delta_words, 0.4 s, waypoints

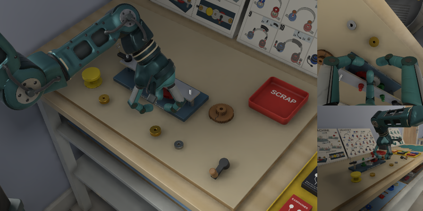R -77 833 786, 0 100 0, -84 0 54, 31, tips 0 -24 136, 21 12 136, -20 12 136. Base. Camera 894, -7 72 69, 100 9 0

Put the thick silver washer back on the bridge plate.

R right 41 down 31 near 88 cw 1 open 1t500500500i500500500m500500500 B500500500
